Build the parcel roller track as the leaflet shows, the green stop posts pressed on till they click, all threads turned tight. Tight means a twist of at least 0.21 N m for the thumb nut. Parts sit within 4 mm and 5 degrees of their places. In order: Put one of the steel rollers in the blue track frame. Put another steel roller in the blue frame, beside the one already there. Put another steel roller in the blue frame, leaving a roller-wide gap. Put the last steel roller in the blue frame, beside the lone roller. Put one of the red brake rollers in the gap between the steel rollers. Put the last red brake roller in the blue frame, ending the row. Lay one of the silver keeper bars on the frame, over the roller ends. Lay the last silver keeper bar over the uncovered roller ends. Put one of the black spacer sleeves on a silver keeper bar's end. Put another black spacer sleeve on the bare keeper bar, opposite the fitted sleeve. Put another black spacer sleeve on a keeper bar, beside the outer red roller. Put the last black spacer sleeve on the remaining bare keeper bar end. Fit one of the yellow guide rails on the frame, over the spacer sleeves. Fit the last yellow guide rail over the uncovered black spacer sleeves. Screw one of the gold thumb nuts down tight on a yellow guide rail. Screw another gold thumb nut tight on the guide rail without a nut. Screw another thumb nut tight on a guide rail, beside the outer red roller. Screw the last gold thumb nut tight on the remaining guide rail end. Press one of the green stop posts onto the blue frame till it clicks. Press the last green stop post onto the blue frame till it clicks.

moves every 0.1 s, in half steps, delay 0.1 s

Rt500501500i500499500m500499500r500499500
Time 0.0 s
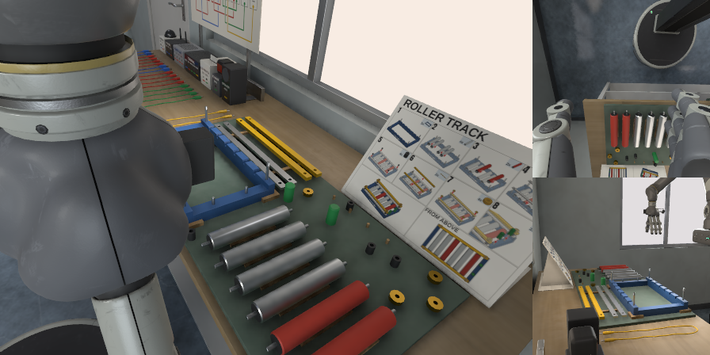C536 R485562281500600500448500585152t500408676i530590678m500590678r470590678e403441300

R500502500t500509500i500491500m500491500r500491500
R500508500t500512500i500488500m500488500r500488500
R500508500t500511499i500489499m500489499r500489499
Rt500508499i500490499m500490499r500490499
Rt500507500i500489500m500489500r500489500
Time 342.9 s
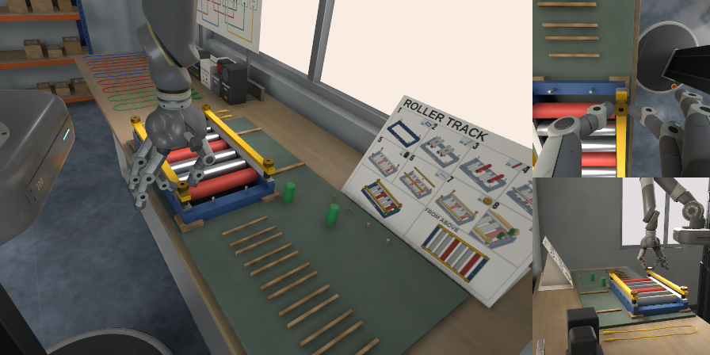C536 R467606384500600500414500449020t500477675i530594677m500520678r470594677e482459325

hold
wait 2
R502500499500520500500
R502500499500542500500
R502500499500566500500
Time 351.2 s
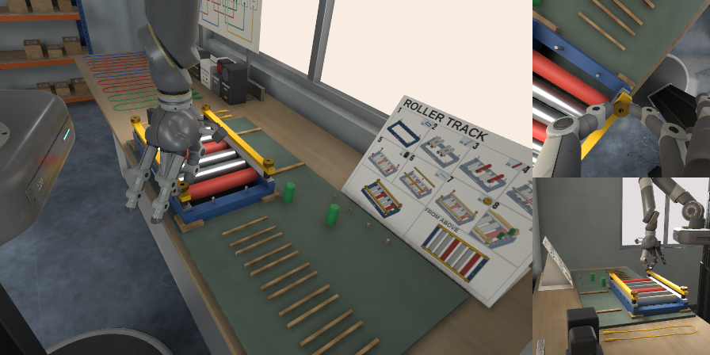C536 R468607384500600500452500412022t500476675i530617663m500521678r470617663e485462322

R500498500500592500500i500492505r500492505
R500498500500592500500i500492505r500492505
R500498500499594498500i500492505r500492505e474474528
R500498500499596498500i500492505r500492505e457460545
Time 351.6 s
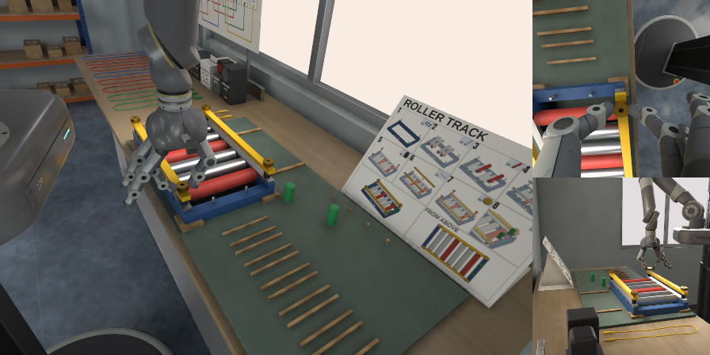C536 R467607384500600500406500465022t500476675i530608670m500521678r470607670e484461323

R500498500500596500500t500513496i500492504r500493504
R500498500500598500500
R502498499500598500500
R501498502500596500500i500496501r500498501
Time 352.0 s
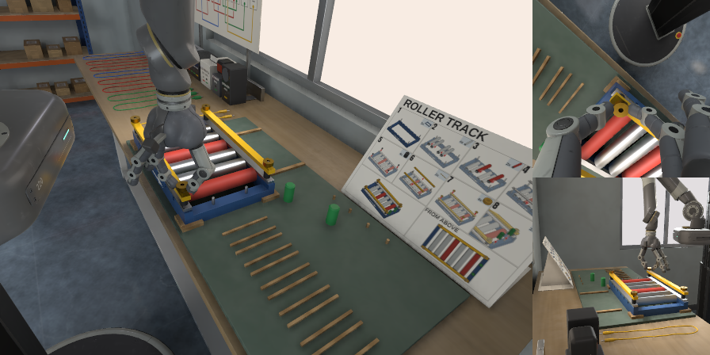C536 R467607384500600500408500539022t500476675i530598675m500521678r470599675e477455330

R502498499500598500500
R502498499500598500500
R502500499500598500500e485488516
R502498499500598500500
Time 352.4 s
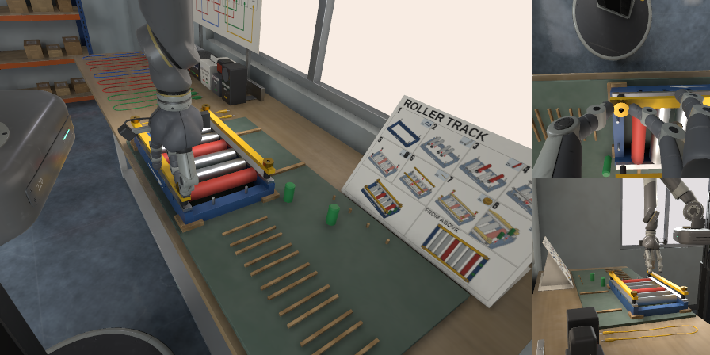C536 R467607384500600500451500587022t500476675i530594676m500521678r470598675e473452334

R502498499500600500500
R502498499500602500500
R502498499500602500500e479490518
R502498499500602500500
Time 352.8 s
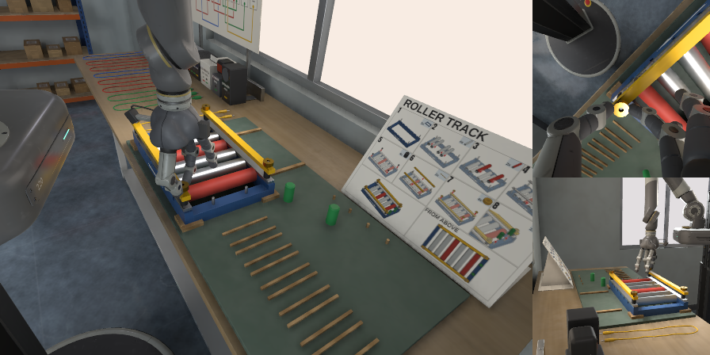C536 R467607384500600500535500594022t500476676i530594676m500521678r470598675e468449339

R502498499500602500500
R500498497500602500500
R500498497500602500500e477492519
R500498497500602500500
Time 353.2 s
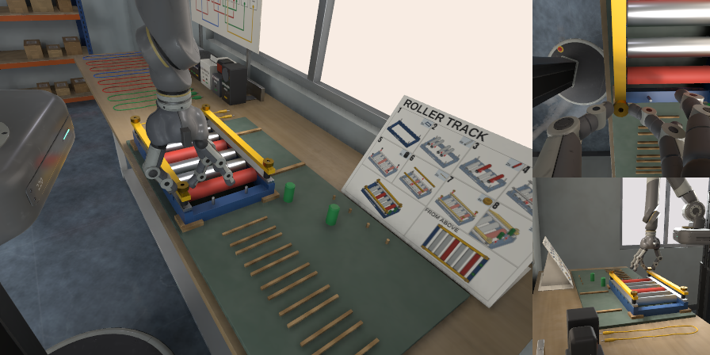C536 R467607384500600500591500541022t500476676i530594676m500521678r470598675e463447344

R500498497500602500500
R499498498498604501500
R499498498500602500500
R499498498500602500500
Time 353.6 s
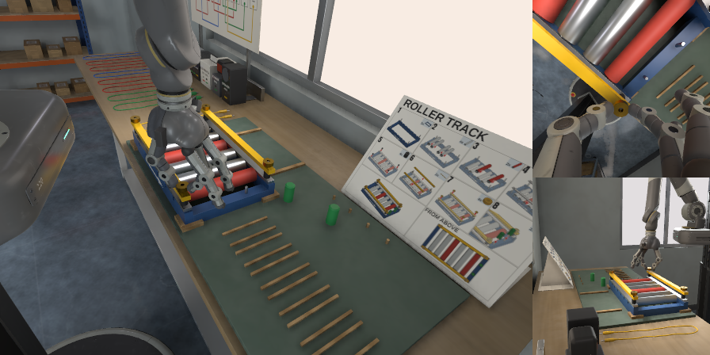C536 R468607384500600500593500463022t500476676i530594676m500521678r470598675e458446349

R499498498500602500500e479496515
R499498498500602500500
R499498498500594500500
R500498500500556500500
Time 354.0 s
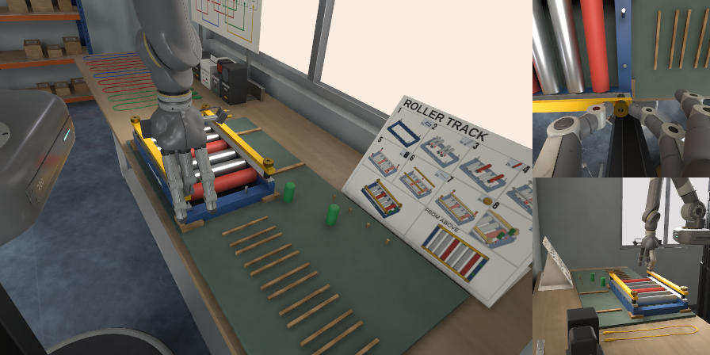C536 R468607384500600500548500412022t500476676i530594676m500521678r470598675e453445353

R500498500500518500500
hold
Rt500510497i500500501m500485495r500499500
Rt500506498m500490497
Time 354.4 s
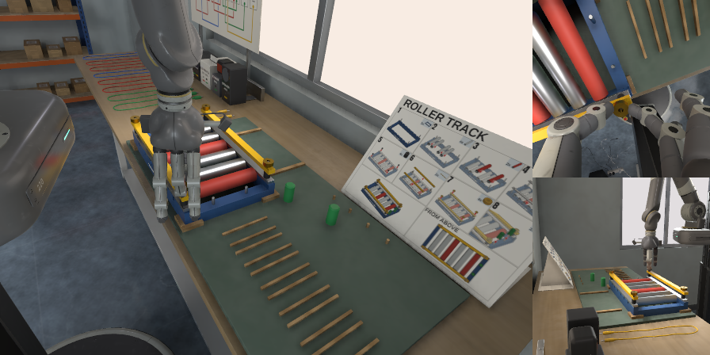C536 R468607384500600500514500401022t500476676i530594676m500521678r470598675e452444355

Rr500498500
Rr500498501
R497496500
hold
R500498500
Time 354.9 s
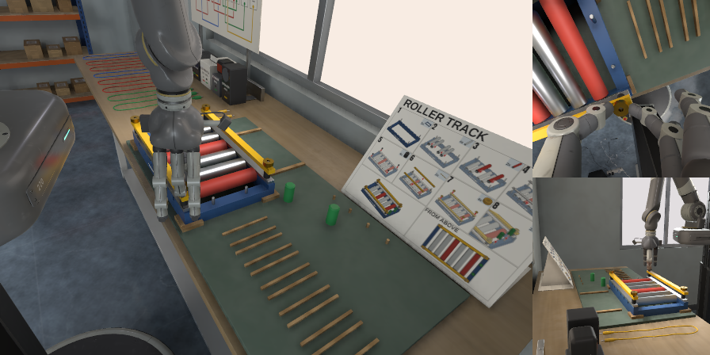C536 R467606384500600500514500401023t500475676i530594677m500522679r470595676e451444355

Ri500500499m500488496
Rt500508497m500487495
Rt500504499i500501500m500493498
R500498500500498500500t500499500i500501500m500500501
R500498500500496500500t500498500m500502500
Rt500497500m500503500
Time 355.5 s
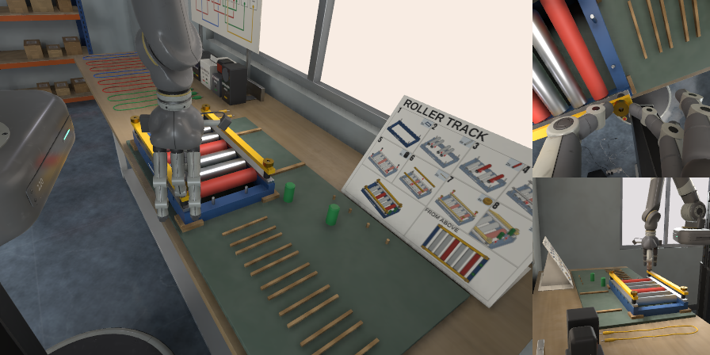C536 R468606384500600500515500401025t500474676i530595676m500523679r470595677e451444355

R499500498500488500500t500496500m500503499
R499500498500470500500m500503500
R500502500500444500500t500499500i500514493m500503500r500515492
R500502500500418500500i500520489m500502500r500519490e523504483
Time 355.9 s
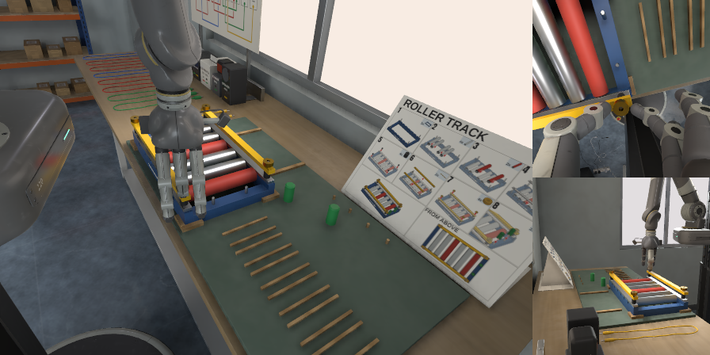C536 R467606384500600500532500405032t500471676i530595676m500526679r470595676e452444354

R500500500500404500500i500519488m500501499r500518489
R500500500500398500500i500514490r500513491
R500500500500398500500i500512491r500510492
R500500500500398500500r500509493e526508475
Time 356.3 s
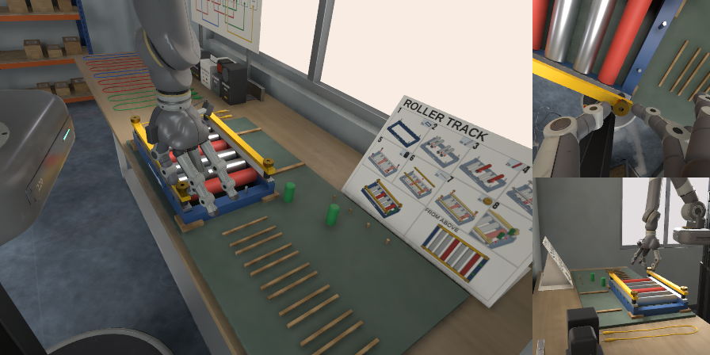C536 R467607384500600500588500453033t500471676i530618663m500527678r470617663e456445350

R500500500500398500500i500505496
R500500500500400500500r500504496
R500500500500400500500
R500500500500398500500
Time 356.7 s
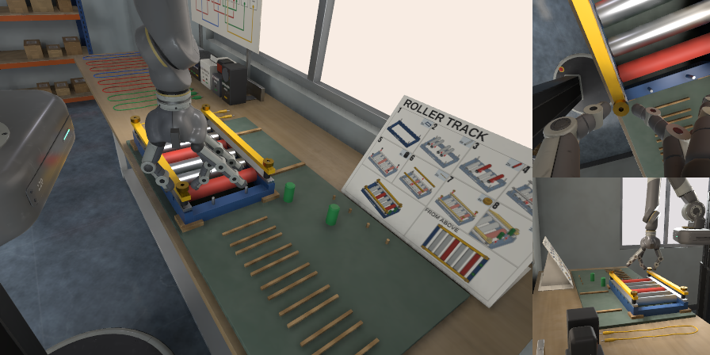C536 R467606384500600500596500529033t500471676i530625657m500527678r470624658e462447345

R499500498498398501500e529512473
R499500498498398501500
R500500500500400500500
R500500500500400500500
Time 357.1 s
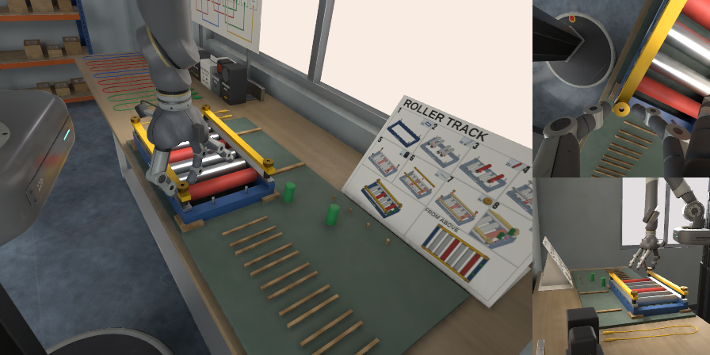C536 R467607384500600500546500589033t500471676i530625657m500527678r470625657e467449340

R500500500500398500500e525514476
R502500499500398500500
R502500499500400500500
R498500501500402500500
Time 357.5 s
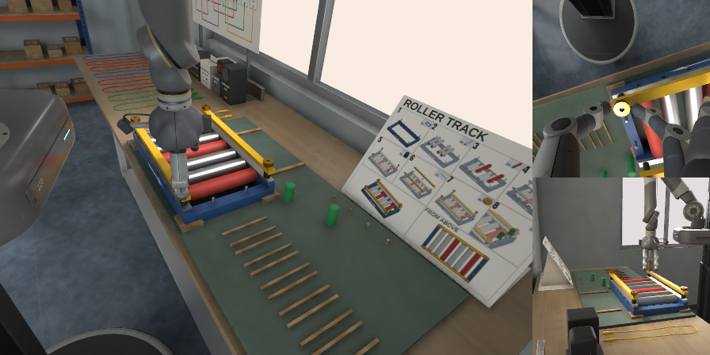C536 R467606384500600500470500595033t500471676i530625657m500527678r470625657e472452335

R500500500500402500500
R500500500500402500500e520514483
R500500500500404500500
R501500502500404500500
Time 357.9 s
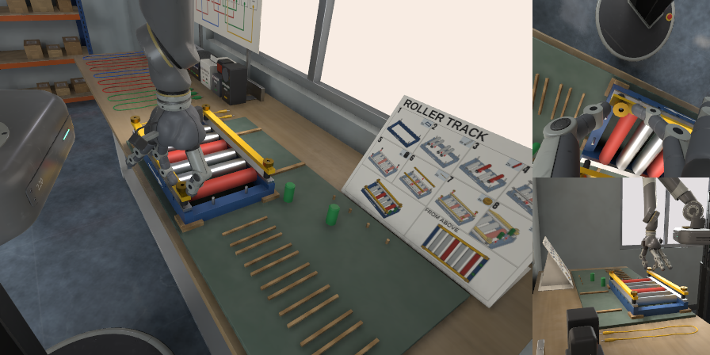C536 R467606384500600500412500548033t500471676i530625657m500527678r470625657e476454331

R500500500500404500500
R500500500500404500500
R500500500500402500500e512512487
R500500500502402499500
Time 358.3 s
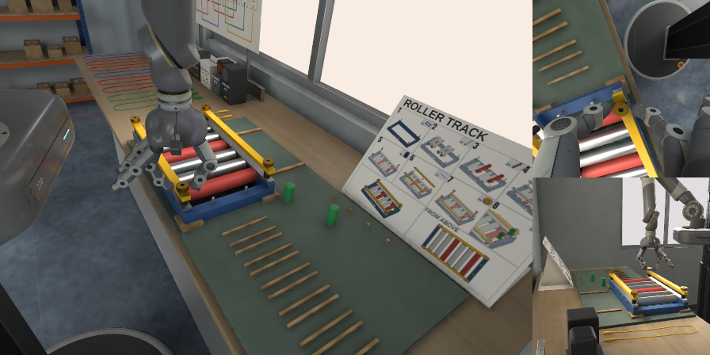C536 R467607384500600500403500475033t500471676i530625657m500527678r470625657e479457328

R500500500502404499500
R500500500499404498500e518516484
R500500500499404498500
R502500499500406500500e512512487
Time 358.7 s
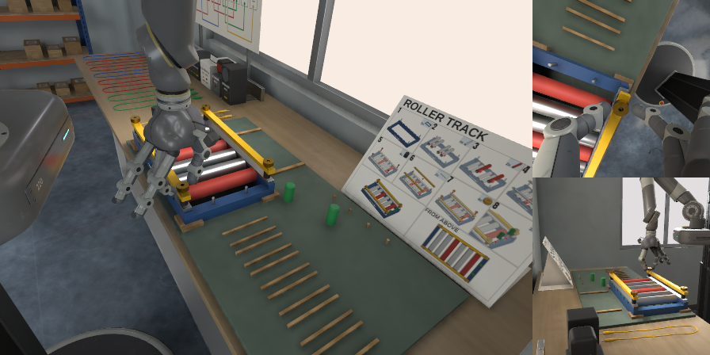C536 R467607384500600500447500415033t500471676i530625657m500527678r470625657e482459325

R500500500500408500500e516516481
R500500500500436500500
R500500500500474500500
hold
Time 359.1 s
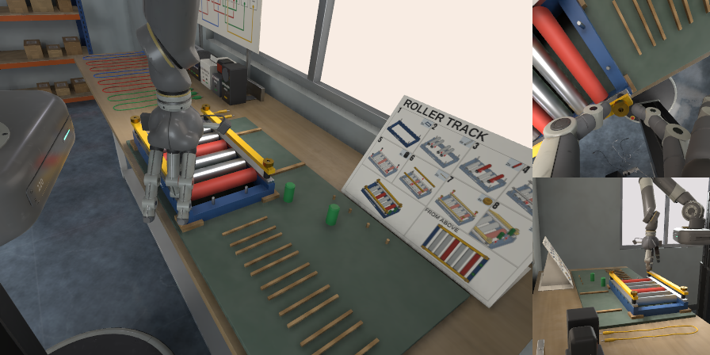C536 R468607384500600500500500400033t500471676i530625657m500527678r470625657e484462322

hold
hold
hold
hold
hold
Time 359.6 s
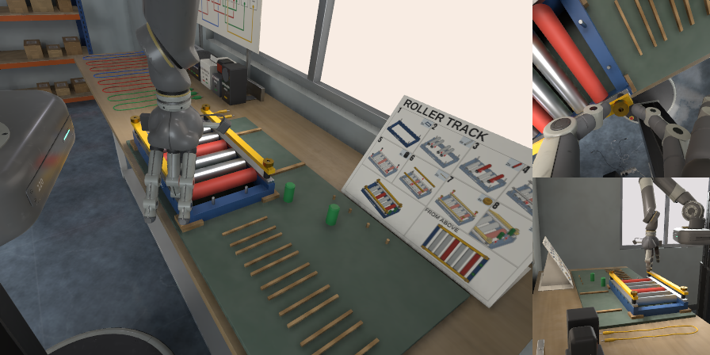C536 R467607384500600500501500400033t500471676i530625657m500527678r470625657e484462322

hold
R500500500500502500500t500506500m500495500
hold
R500500500500504500500m500495500
R500500500500506500500t500500499m500495500
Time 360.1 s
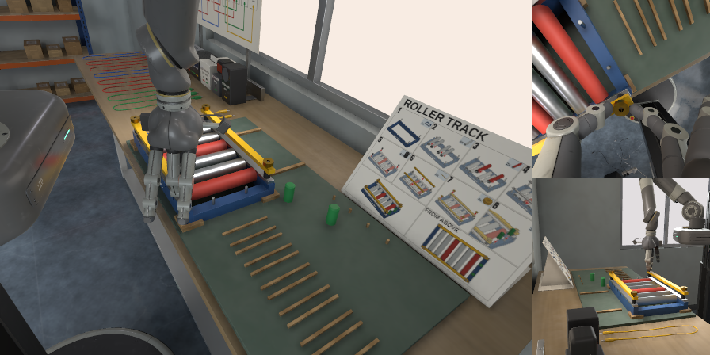C536 R467607384500600500499500400026t500475676i530625657m500524678r470625657e484462322

R502500499500520500500t500504499m500495499r500499501
R502500499500540500500t500510497i500497503m500488496r500495505
R500500500500566500500t500515495i500493506m500481492r500493506e501500502
R500500500500584500500t500515494i500491508m500480491r500493506
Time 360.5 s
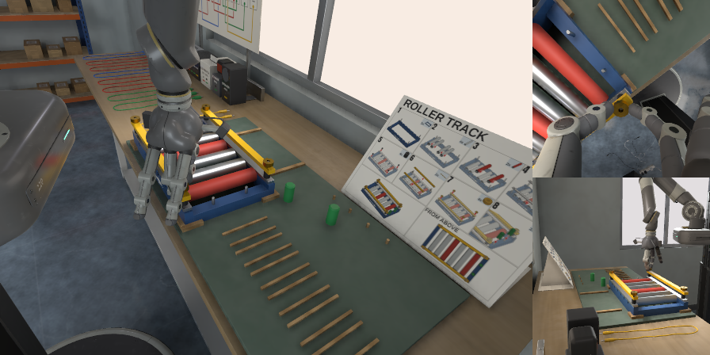C536 R468607384500600500476500403022t500476676i530623659m500521678r470622659e484462323

R500500500500592500500t500515495i500492506m500479492r500492506
R500500500500594500500i500492506r500492506
R499500498500594500500i500494505r500492506e480480520
R499500498500594500500r500492505e460462539
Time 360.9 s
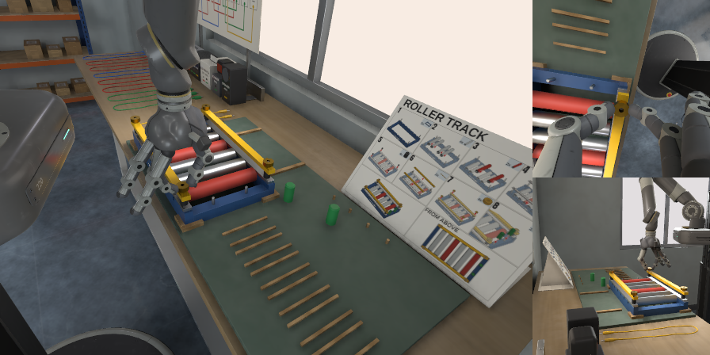C536 R468607384500600500418500442020t500477675i530609669m500521678r470613667e483461324

R500498500500596500500i500499500r500492505
R500498500500598500500i500498501
R500500500500598500500i500495503r500494503
R500500500500596500500i500494503
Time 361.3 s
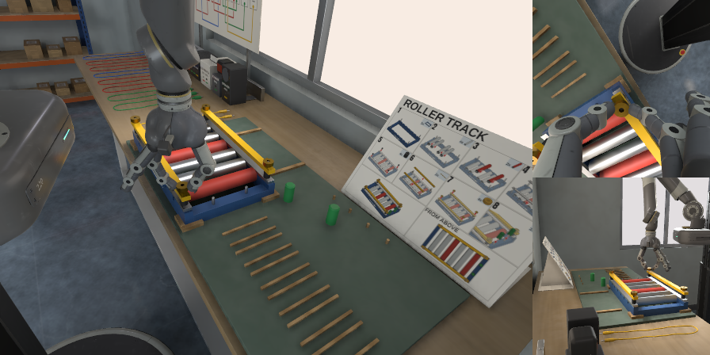C536 R468607384500600500401500513020t500478676i530607670m500521678r470604672e477455331

R500498500500598500500m500478491r500496502
R500498500500598500500i500496502r500496502
R500500500500596500500i500495502r500496502
R500500500500598500500
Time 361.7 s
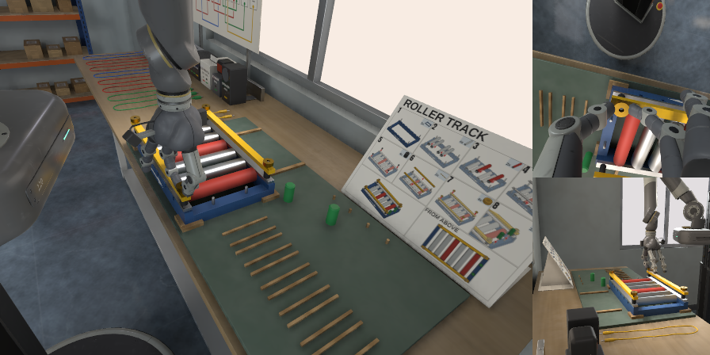C536 R467607384500600500437500578020t500478676i530601674m500521678r470599675e473452335

R500498500500602500500i500496502r500497501
R500498500500602500500i500497501e482490516
R500500500500602500500
R502498499500602500500
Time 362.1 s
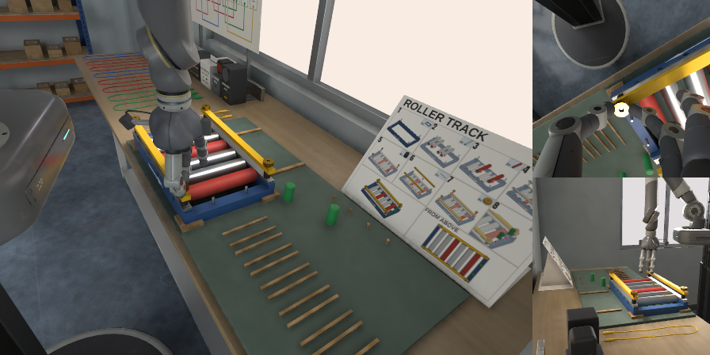C536 R467607384500600500510500599020t500478676i530595676m500521678r470595676e468450339

R502498499500602500500
R500500500500602500500
R502498499500602500500
R502498499500602500500e477492519
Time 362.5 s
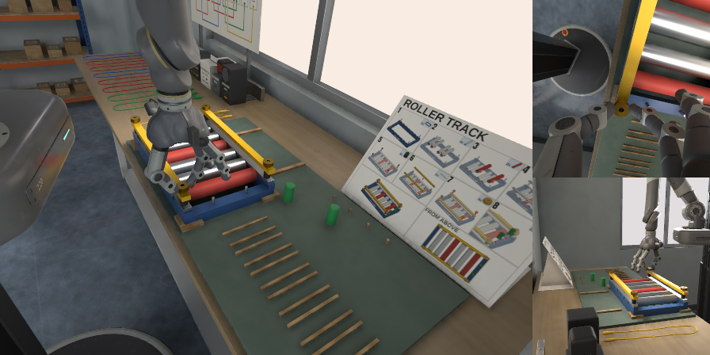C536 R467607384500600500578500563020t500478676i530595676m500521678r470595676e463447344

R502500499500602500500
R502498499500602500500
R502498499500602500500
R500498497500602500500e479494518
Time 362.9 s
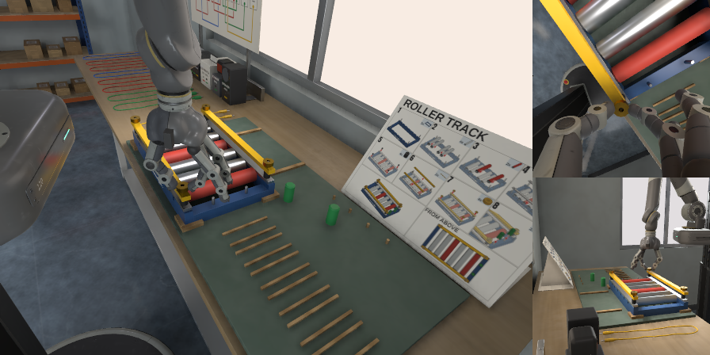C536 R467607384500600500599500488020t500477676i530595676m500521678r470595676e458446349

R500498497499602498500
R499498498499602498500
R500498500500602500500
R500498497500602500500
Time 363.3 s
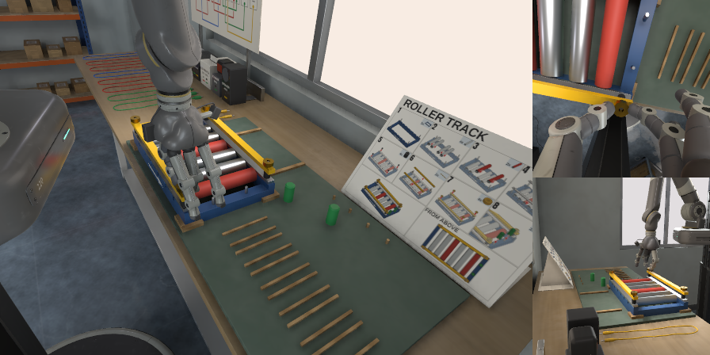C536 R467607384500600500561500421020t500477676i530595676m500521678r470595676e453445354

R499498498500588500500e483498511
R500498500500548500500
R502498499500512500500
hold
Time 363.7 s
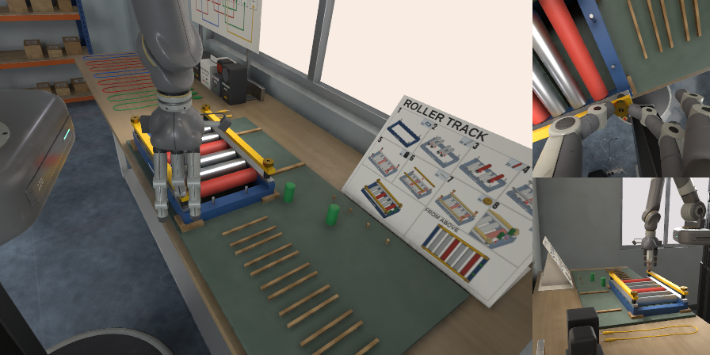C536 R468607384500600500514500401020t500477676i530595676m500521678r470595676e450444357

hold
Rt500510497m500486495
R499498498500496500500t500502499m500497499
Rt500499500m500501500
R500498500500494500500t500498500m500502500
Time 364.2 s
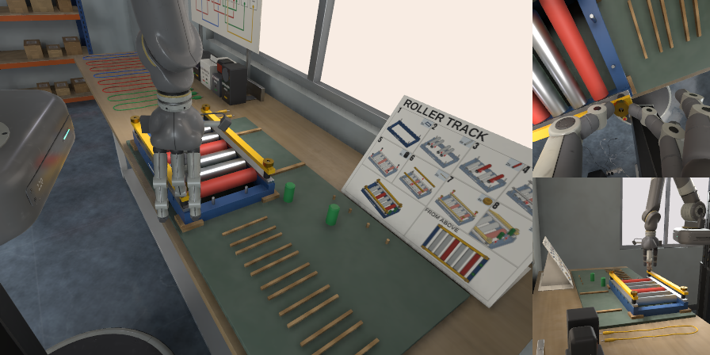C536 R467607384500600500515500401021t500477676i530595676m500521678r470595676e450444357

R500500500500478500500t500497500m500503500
R500500500500458500500t500495500i500504498m500504500r500504498
R499500498500432500500i500515492m500504500r500516491
R499500498500410500500i500517491m500502500r500520489
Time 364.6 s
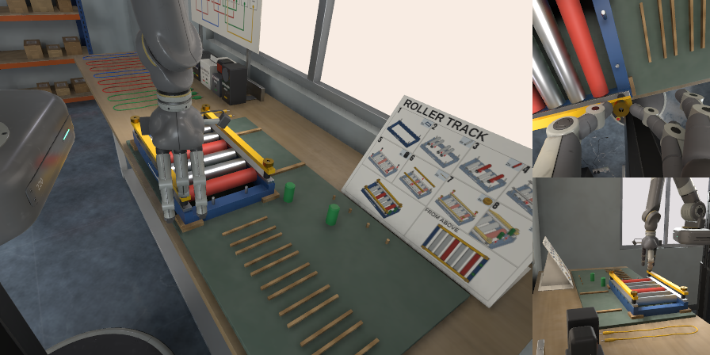C536 R468607384500600500532500405028t500473676i530595676m500525678r470595676e451444356

R500500500500400500500i500520487r500520488
R500500500500398500500i500516489r500514490e526504475
R500500500500398500500t500500499i500511491r500508493
R500500500500398500500i500506495
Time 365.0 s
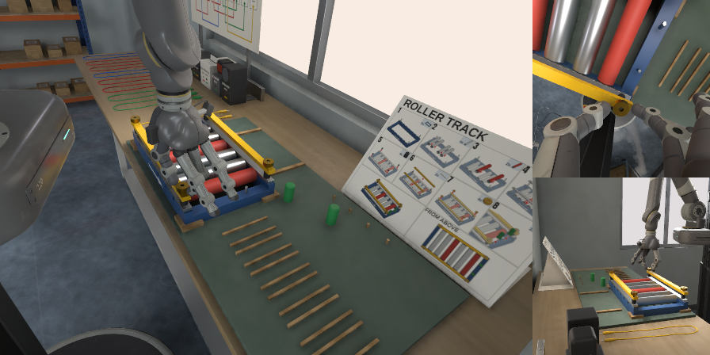C536 R467607384500600500588500452033t500470676i530618662m500527678r470619662e455445352

R500500500500398500500r500504496
R500500500500398500500r500505496
R500500500500400500500r500503497
R500500500500400500500r500504496e529510473
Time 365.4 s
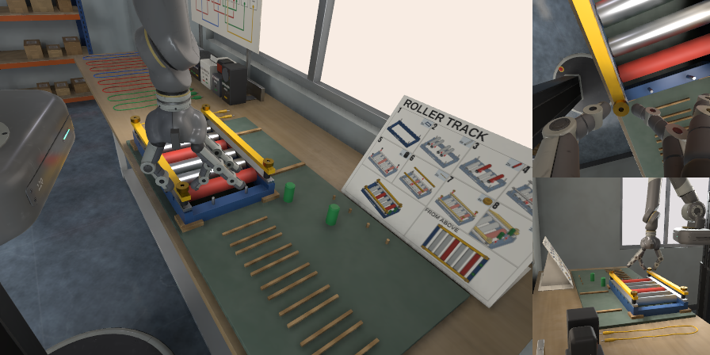C536 R467607384500600500598500520033t500471676i530621661m500527678r470620661e460446347

R500500500498398501500r500502498
R502500499498398501500
R500500500500398500500
R499500498500400500500
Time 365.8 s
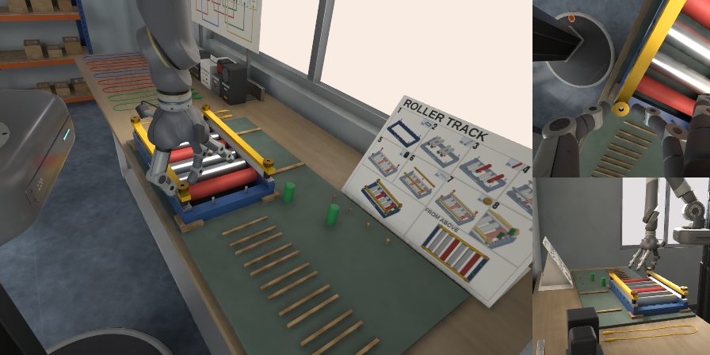C536 R468607384500600500546500589033t500470676i530621661m500527678r470625657e466448342

R500500500500400500500
R500500500500398500500
R500500500500398500500
R500500500500400500500e523514478
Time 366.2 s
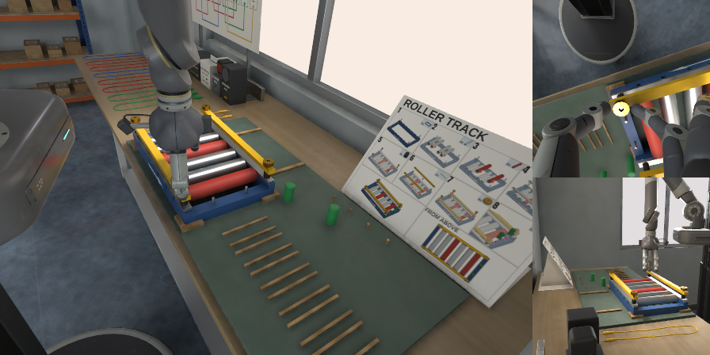C536 R467607384500600500469500595033t500470676i530621661m500527678r470625657e470451337

R500500500500400500500
R502500499500402500500
R500500500500404500500
R500500500500404500500
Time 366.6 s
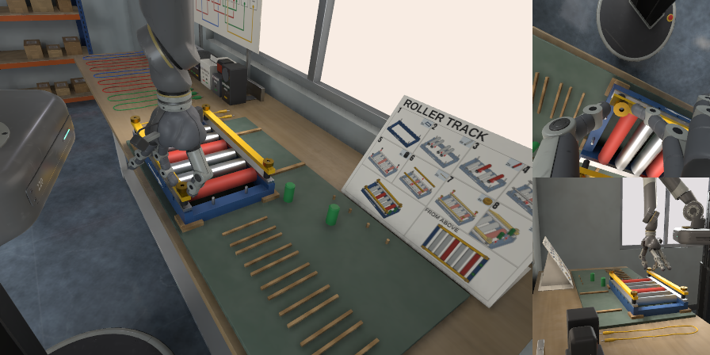C536 R467607384500600500411500546033t500470676i530621661m500527678r470625657e475453333

R500500500500404500500e515512484
R500500500500404500500
R500500500500402500500
R500500500500402500500
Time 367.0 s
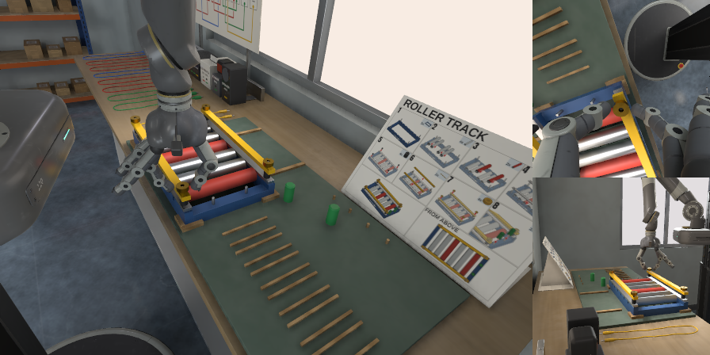C536 R467607384500600500404500473033t500470676i530621661m500527678r470625657e478456329

R500500500500404500500
R500500500502404499500e519516482
R500500500502404499500e520520478
R500500500500406500500e519520479
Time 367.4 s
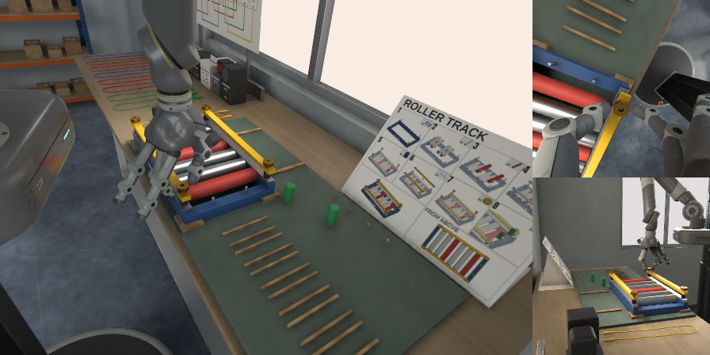C536 R467607384500600500448500414033t500470676i530621661m500527678r470625657e481459326

R500500500500422500500
R500500500500460500500
hold
R500500500500500500500
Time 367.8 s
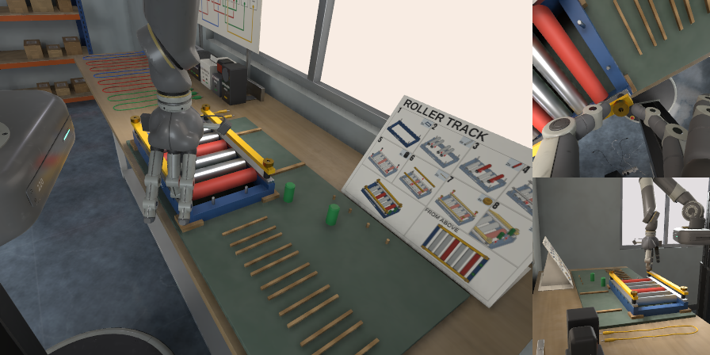C536 R467607384500600500501500400033t500470676i530621661m500527678r470625657e483461323

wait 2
R500498500500502500500t500504500i500504496m500495500
R500498500500504500500
R500500500t500504500m500495500
R500500500500506500500t500504500m500495500
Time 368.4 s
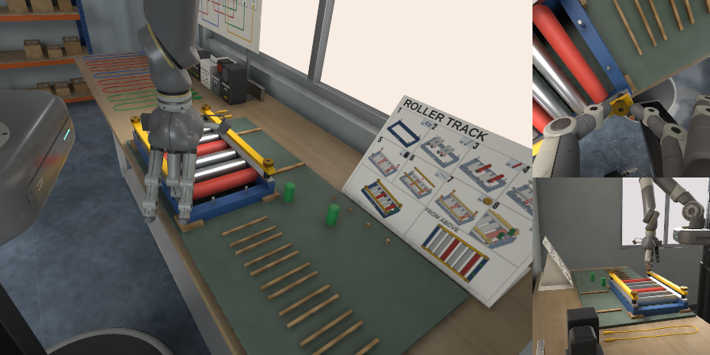C536 R467607384500600500499500400028t500473675i530620661m500524678r470625657e483461323

R500500500500522500500t500504500m500495500e503502500
R500500500500540500500t500499500m500499499
R500500500500564500500t500504499i500503497m500491497r500497502
R500500500500584500500t500510496i500499500m500483493r500493506e472474532
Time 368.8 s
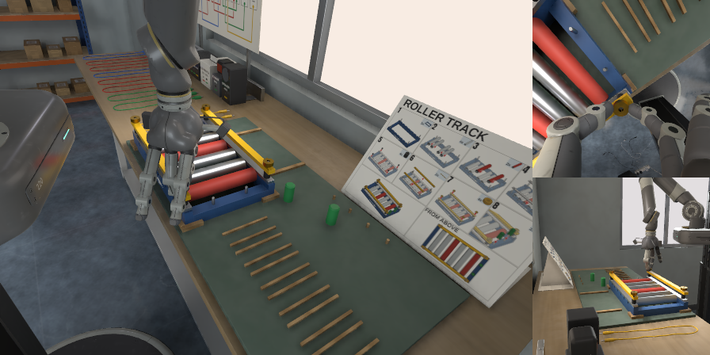C536 R467607384500600500483500402023t500475676i530620661m500522679r470625657e484461323

R498500501500594500500t500514495i500496503m500477491r500493506e456460548
R498500501500596500500i500495504m500479491r500492506
R500498500500596500500t500513495i500496503m500478491r500492506
R501498502500598500500i500497502r500492506
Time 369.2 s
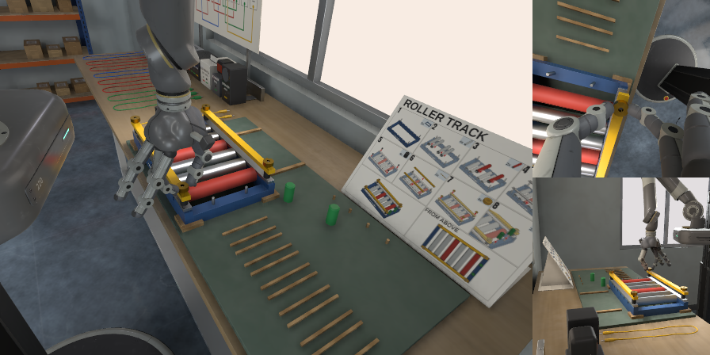C536 R467607384500600500424500436020t500476675i530612667m500520678r470617663e477455330

R501500502500598500500r500492505
R501498502500596500500i500499500r500492505
R501498502500598500500t500513496i500501499r500492505
R503498500500602500500r500492505
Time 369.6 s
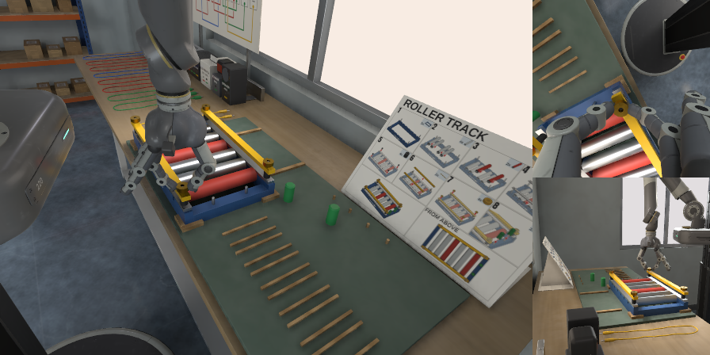C536 R467607384500600500400500496020t500476675i530607671m500520678r470608669e473452334

R503498500500602500500r500492504
R502498499500602500500
R502498499500602500500
R502500499500602500500i500504497r500497501e482492516
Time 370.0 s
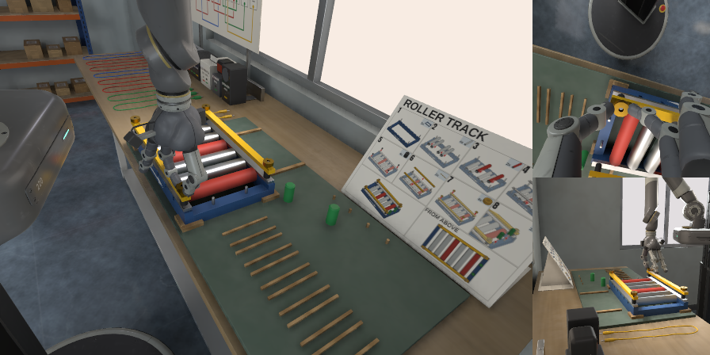C536 R467607384500600500433500575020t500477675i530604673m500520678r470598675e468450339

R502498499500602500500
R502498499500602500500
R502500499500602500500
R502498499500602500500
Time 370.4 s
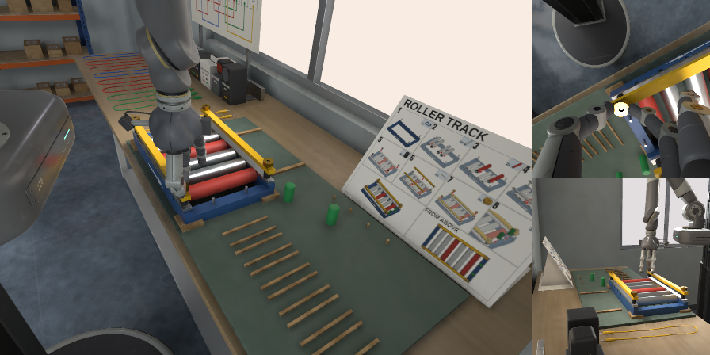C536 R467607384500600500506500600020t500477675i530602674m500520678r470595676e464448344

R502498499500604500500
R502498499500602500500
R500498497500602500500
R500498497500602500500
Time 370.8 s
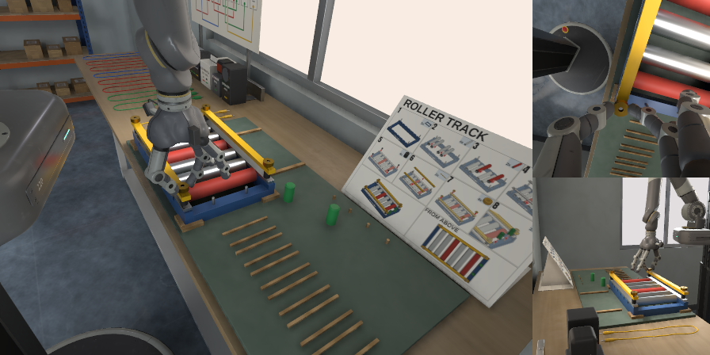C536 R467607384500600500575500566020t500476675i530602674m500520678r470595676e458446349

R500498497500602500500
R500498497500602500500
R499498498500602500500
R499498498500602500500e483496514
